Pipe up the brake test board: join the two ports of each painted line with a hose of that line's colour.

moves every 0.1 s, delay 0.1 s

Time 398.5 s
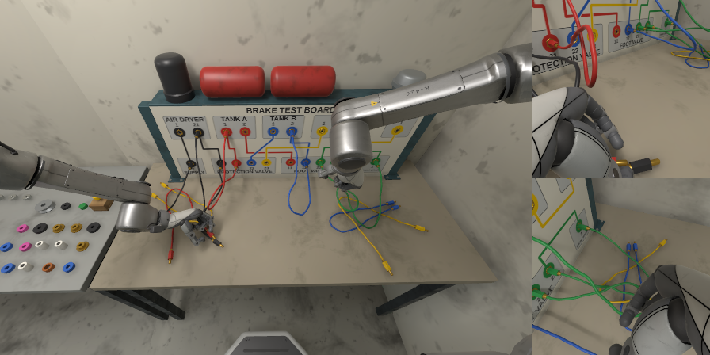C548 R549614351465583543592539499011t516531623i518571624m507547580r489544571e610517309 L449664331550581468447500416011t516469622i518430623m507453580r489457571e374551305 E499547

hold
hold
L501500500
L502502500
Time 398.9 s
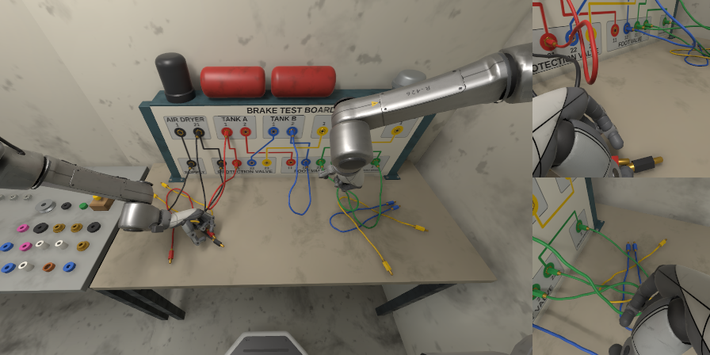C548 R549614351465583544592539500011t516531623i518571624m507547580r489544571e610517310 L449665332550581469447500415011t516469622i518430623m507453580r489457571e375551306 E499547

L508508495
L514515491500501501500
L514517491
L510515494500500500500
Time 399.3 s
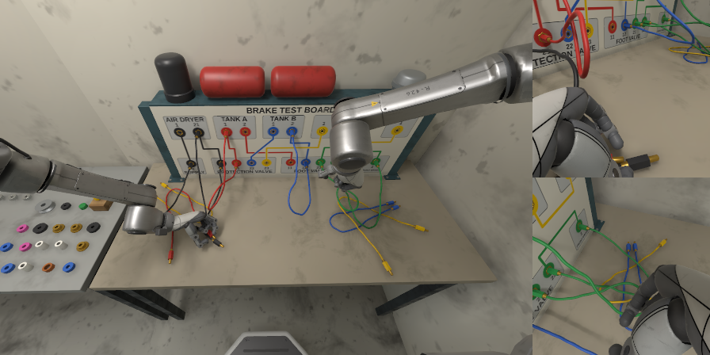C548 R549614351465583543592539500011t516531623i518571624m507547580r489544571e610517310 L453669330549581468446500416011t516469622i518430623m507453580r489457571e376557306 E499547

L505513497
L501512497
Lt501497500i500503500
L499511496t501495500i500505500
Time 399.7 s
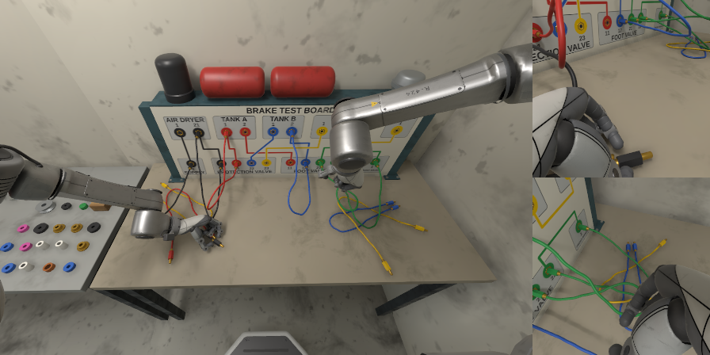C548 R549614351465583544592539500011t516531623i518571624m507547580r489544571e610517311 L455672330549582470446501416011t516469622i518430623m507453581r489457569e376560306 E499547

Lt501495500
Lt501495500i501505500
L499510495t501495500i501505500
Lt500501500i500505500
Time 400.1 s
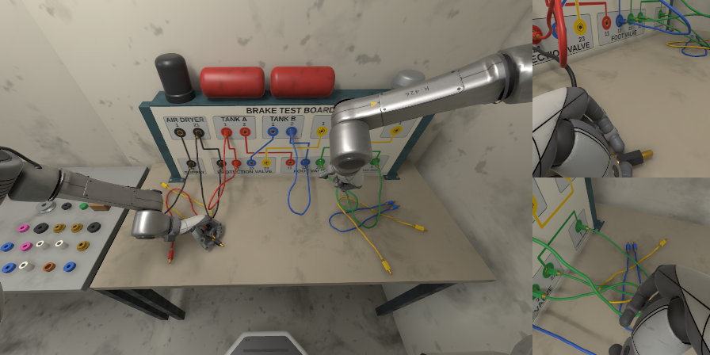C548 R549614351465583543592539500011t516531623i518571624m507547580r489544571e610518311 L455672331548583471446502416004t517464622i519435624m507453581r489457569e375560306 E499547

Li500505500
Lt501494498i501504498m500500499
Lt501485495i502511494m500500497r500499499
Lt503477491i504517489m500500496r500499497
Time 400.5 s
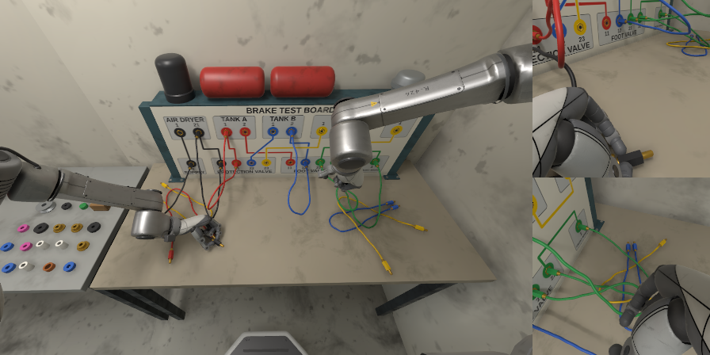C548 R549614351465583543592539500011t516531623i518571624m507547580r489544571e610518311 L455672331548583471446502416002t517464622i519439624m507453580r489457569e375560306 E499547

L499508495t503477490i504520488
L499504495t502477490m500500497r501499497
L499497495t503477490m500500497
L499489495t503477490m500500497r501499497
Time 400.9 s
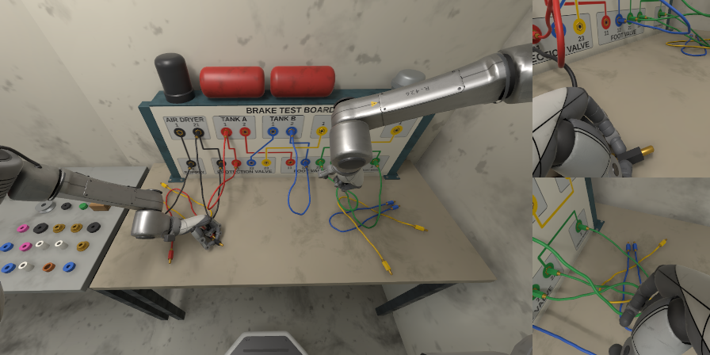C548 R549614351465583543592539500011t516531623i518571624m507547580r489544571e610517310 L455672330548583470445501416000t518462623i519439624m507453575r489455566e375559306 E499547

L500481497t503477490m500500497r500499497
L501476498t502482493i503515492m500500497r500499497
L501480499t501488495i502510495m500500497r500499497
L500489499t501487495m500500497
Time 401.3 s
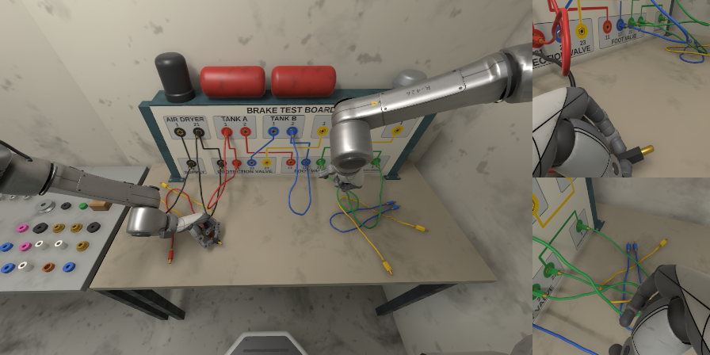C548 R549613351465583543592539500011t516531623i518571624m507547580r489544571e610517310 L455664329549581469446500416000t518462623i520438624m507453571r489454562e374552305 E499547

Lt502485494i502513493m500499497
Lt502483493i502515492
Lt502481492i503517490m500499499
Lt502478490i504519489
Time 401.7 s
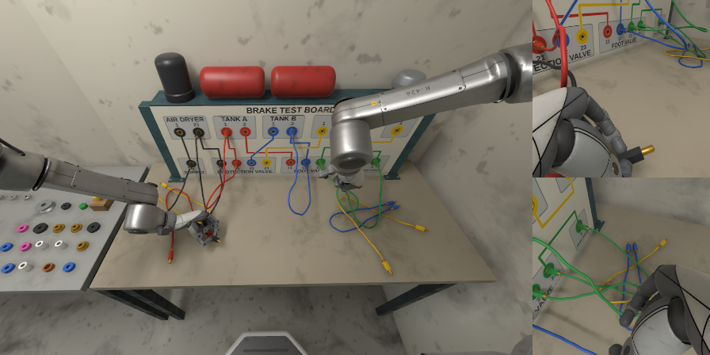C548 R549614351465583543592539500011t516531623i518571624m507547580r489544571e610517310 L455663329549581468446500416000t518462623i519438624m507452568r489453560e374551305 E499547

Lt503476489i505521487m500499500
Lt503476489
Lt503476489
Lt503477489
Lt503477489
Lt503476489
L500493499t503476489
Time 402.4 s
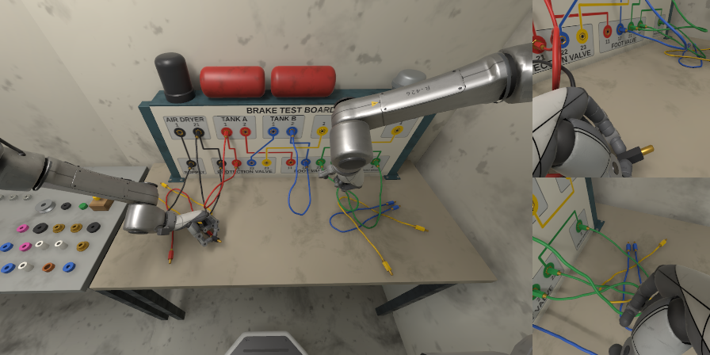C548 R549614351465583543592539500011t516531623i518571624m507547580r489544571e610517310 L455663329549581468446500416000t518461623i519438624m507451568r489453560e374551305 E499547

L500483499t503476489
L499470499500499501500t503476489
L496458500500496501500t503476489
L495456500500491501500t503476489
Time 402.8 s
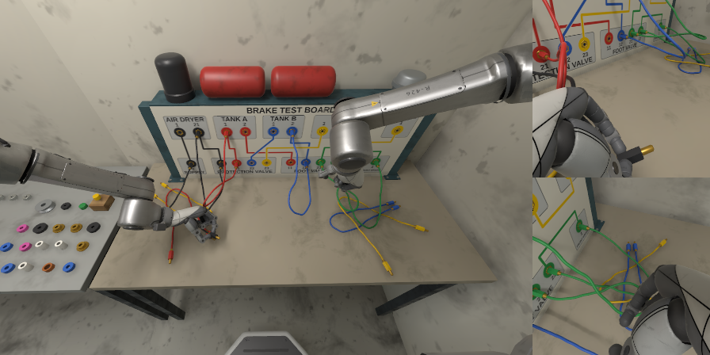C548 R549614351465583543592539500011t516531623i518571624m507547580r489544571e610517310 L454652329550581470448500414000t518461623i519438624m507451568r489453560e372541303 E499547

L494463500500486502500t503476489
L493471500499483503500t503476489
L493474501499482503500t503476489
L492474502499481502500t503476489
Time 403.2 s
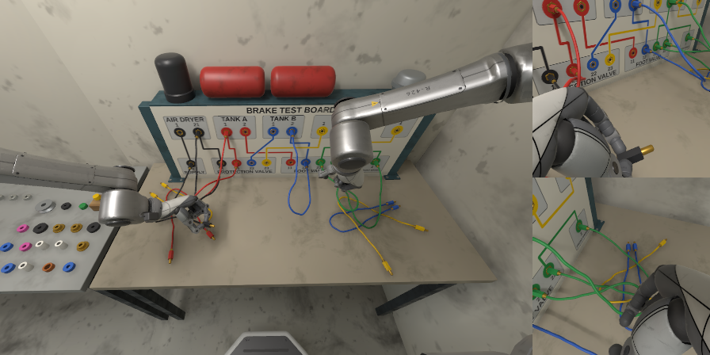C548 R549614351465583543592539500011t516531623i518571624m507547580r489544571e610517310 L451640330552583479466498406000t518461623i519438624m507451568r489453560e364537293 E499547

L491475502499481503500t503476489e479513465
L490476503499481503500t503476489e487507475
L492477505499481503500t503476489
L491478506498481503500t503476489
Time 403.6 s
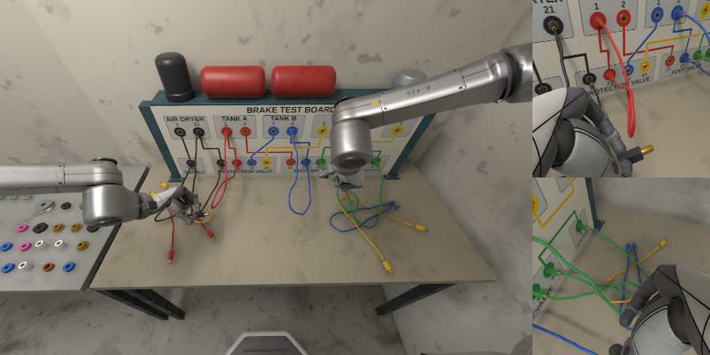C548 R549613351465583543592539500011t516531623i518571624m507547580r489544571e611517310 L447630332552585492493495400000t518461623i519438624m507451568r489453560e354541278 E499547

L490479507498481503500t503476489
L490480508498481502500t503476489
L490481508498481502500t503477489
L489482509498481502500t503477489
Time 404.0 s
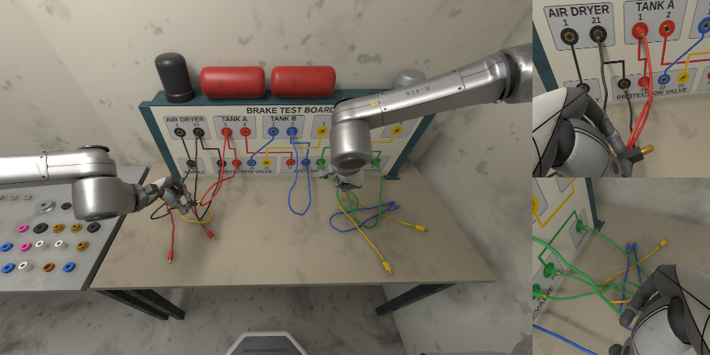C548 R549614351465583543592539500011t516531623i518571624m507547580r489544571e610517310 L443622336550587503520492402000t518461623i519438624m507451568r489453560e353539274 E499547

L489483510498481503500t503476489
L489485512497481503500t503476489
L490486513497481502500t503477489
L490487514497481502500t503477489
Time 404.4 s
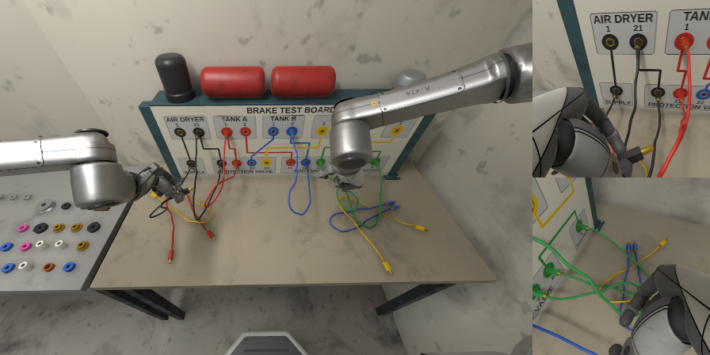C548 R549614351465583543592539500011t516531623i518571624m507547580r489544571e610517310 L437616342545588513547490412000t518461623i519438624m507451568r489453560e353538276 E499547

L490487515497481502500t503476489
L489488516497481502500t503476489
L489490518497481501500t503476489e512498520
L489491520497481501500t503477489
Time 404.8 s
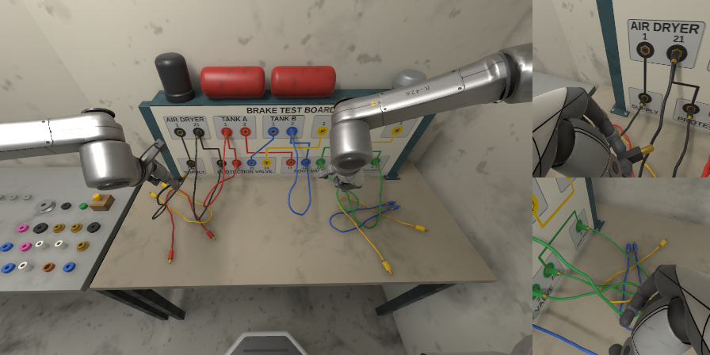C548 R549614351465583543592539500011t516531623i518571624m507547580r489544571e610517310 L432610350538590522571487431000t518461623i519438624m507451568r489453560e357537283 E499547

L490491521497481501500t503477489
L490492521497481501500t503477489
L491494522497481500500t503476489
L491495524497481500500t503476489
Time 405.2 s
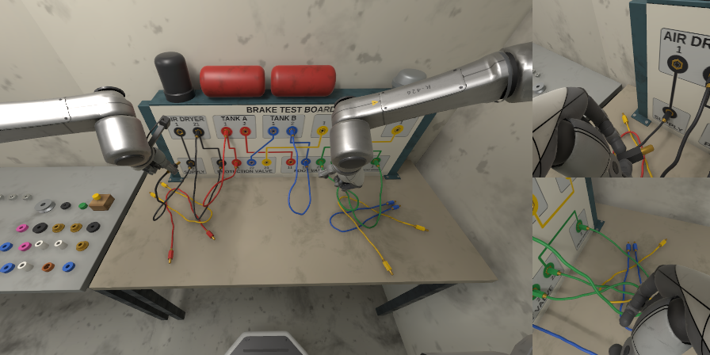C548 R549613351465583543592539500011t516531623i518571624m507547580r489544571e610517310 L428607358532591527585485450000t518461623i519438624m507451568r489453560e361536289 E499547

L492497525497481500500t503477489
L493497526497481500500t503477489
L493498527497481499500t503476489
L493499529497481499500t503476489
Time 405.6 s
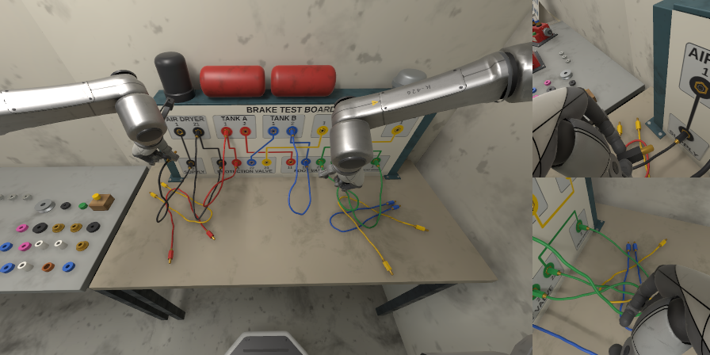C548 R549613351465583543592539500011t516531623i518571624m507547580r489544571e610517310 L424606369525592530595482476000t518461623i519438624m507451568r489453560e367538297 E499547

L494501531498481499500t503477489
L495503537499485499500t503477489
L495505546499492500500t503476489
L496506546t503476489
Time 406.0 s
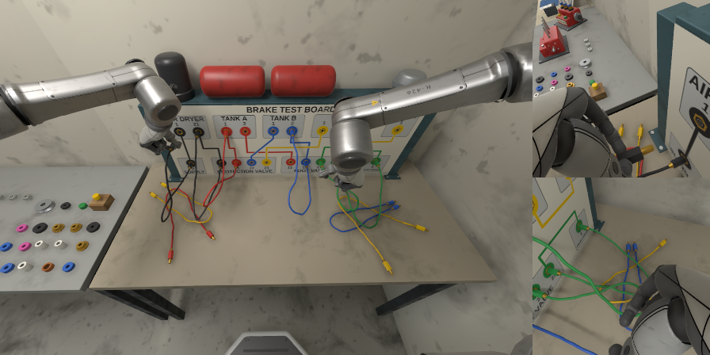C548 R549613351465583543592539500011t516531623i518571624m507547580r489544571e610517310 L421608384520593531598479500000t518461623i519438624m507451568r489453560e376542307 E499547

L498505536t503477489
L499503521t503477489
L499500508502500500500t503476489
Lt502479490i504519489
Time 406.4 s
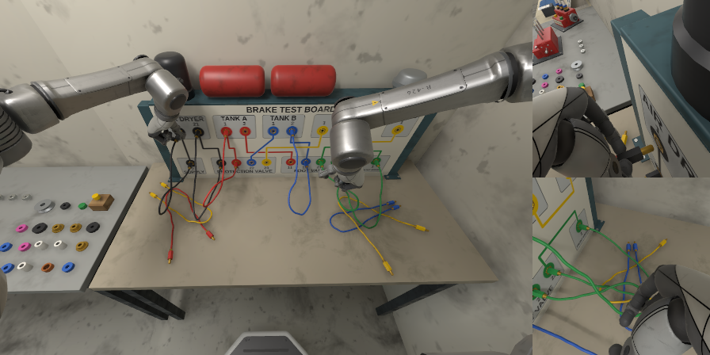C548 R549613350465583543592539499011t516531623i518571624m507547580r489544571e610517309 L420610397519593531598480501000t518461623i519438624m507451568r489453560e384544313 E499547

Lt502484494i503514493m500500499
Lt501488495i502510495
Lt501488495
Lt501488495
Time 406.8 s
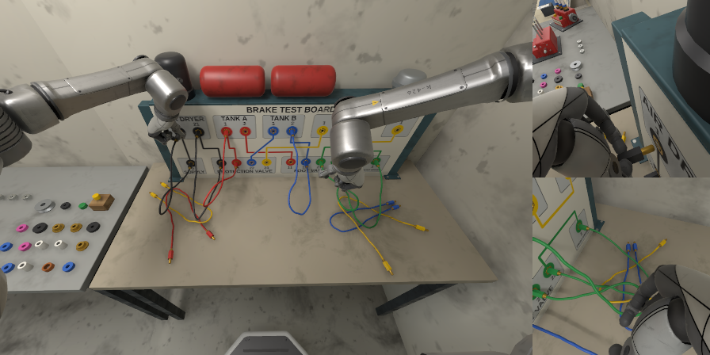C548 R549613351465583543592539500011t516531623i518571624m507547580r489544571e610517310 L420610397519593532598480501000t518461623i519438624m507451567r489453560e384545314 E499547

Lt502488495m500500501
hold
hold
hold
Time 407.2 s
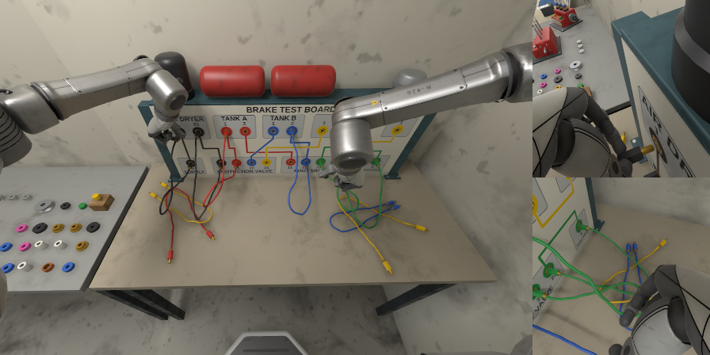C548 R549613351465583543592539500011t516531623i518571624m507547580r489544571e610517310 L420610397519593532598480501001t518461623i519438624m507451568r489453560e384545313 E499547

hold
hold
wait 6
L501498500
L501498501
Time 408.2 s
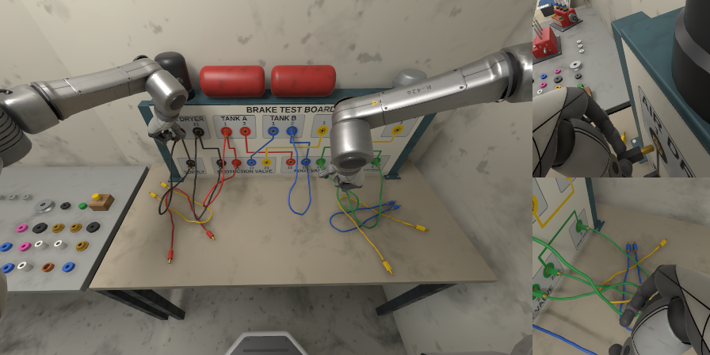C548 R549613351465583543592539500011t516531623i518571624m507547580r489544571e610517310 L420610397519593532598480501001t518461623i519438624m507451568r489453560e384545313 E499547

L501498502
L500498502
L500498503
L500499503
